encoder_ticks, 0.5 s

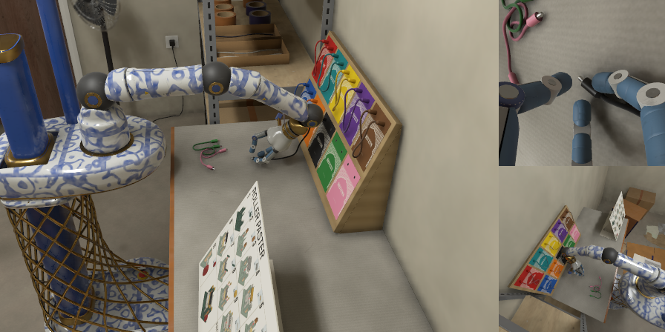R joints 6 79 12 46 7 96 28, 529 66 27, -62 32 -72, 62 -35 -70, 22, tips 0 -19 147, 17 10 147, -16 10 146. Torso joints 585. Base. Camera 326 -1332 963, 10 81 -57, 99 -13 -1
2115,2943,2187,2572,2128,3137,2363,22,0,-19,147,17,10,147,-16,10,146,585,0,0,2048

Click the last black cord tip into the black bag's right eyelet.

2119,2959,2190,2562,2133,3135,2355,22,0,-19,147,16,10,147,-17,10,146,585,0,0,2048
